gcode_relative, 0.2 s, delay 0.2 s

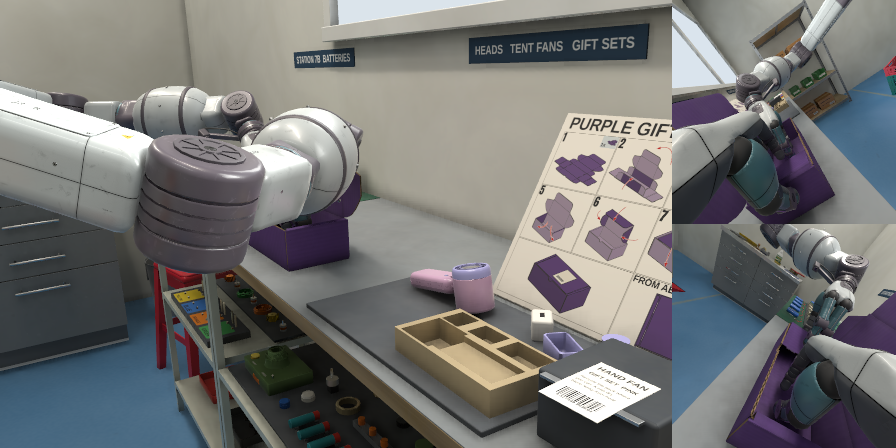R 737 -36 26, 0 10 -100, 2 100 10, 8, tips 21 38 153, 23 79 155, 8 55 93. L 737 93 81, 0 -32 -95, 2 95 -32, 33, tips 21 -21 153, 22 -94 155, 9 -54 93. Base. Camera 283 -1086 368, 44 86 -26, 88 -47 -6

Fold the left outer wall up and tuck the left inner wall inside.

T1 G91 G1 X0.0 Y0.0 Z0.0 A0.0 B0.0 C0.0 S11.7
T2 G91 G1 X-0.7 Y0.0 Z0.1 A0.0 B0.0 C0.0 S31.2
T2 M100 (thumb) 0.5 -1.1 0.0
